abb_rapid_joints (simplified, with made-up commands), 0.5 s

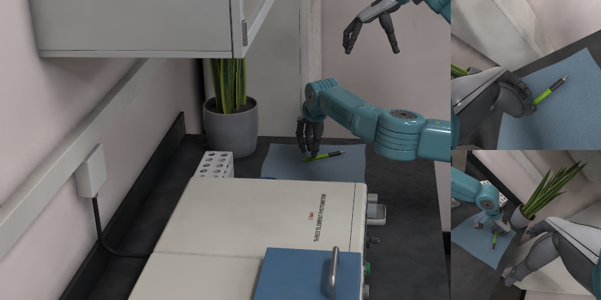R joints 153 34 -82 103 -83 100 -111, 515 -127 284, 0 0 -100, 100 0 0, 96, tips 15 -12 123, 21 106 124, 4 106 125. L joints 120 9 -95 66 102 -53 -4, 663 -58 33, 1 0 -100, -50 87 0, 22, tips 15 -28 125, 21 -65 126, 4 -66 126. Torso joints 88. Camera 488 1709 872, 20 -88 -42, -98 -19 -6
T_ROB_R: MoveAbsJ [153.5,34.3,-81.5,102.5,-83.2,100.2,-110.8], v10, fine, tool0;
T_ROB_R: g_MoveTo 96.0;
T_ROB_R: Set_thumb [15.0,-12.0,123.1];
T_ROB_R: Set_index [21.2,105.6,124.3];
T_ROB_R: Set_middle [4.0,106.3,125.3];
T_ROB_L: MoveAbsJ [119.9,8.8,-95.5,66.4,101.5,-52.5,-3.8], v10, fine, tool0;
T_ROB_L: g_MoveTo 22.5;
T_ROB_L: Set_thumb [15.3,-28.1,124.6];
T_ROB_L: Set_index [21.2,-65.3,125.6];
T_ROB_L: Set_middle [4.2,-65.9,125.8];
Set_torso [87.5];

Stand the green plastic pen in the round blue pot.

T_ROB_L: MoveAbsJ [119.3,9.0,-95.4,66.3,101.7,-52.6,-4.2], v10, fine, tool0;
T_ROB_L: g_MoveTo 22.7;
T_ROB_L: Set_thumb [15.4,-27.7,124.7];
T_ROB_L: Set_index [21.3,-65.5,125.9];
T_ROB_L: Set_middle [4.1,-65.8,125.8];
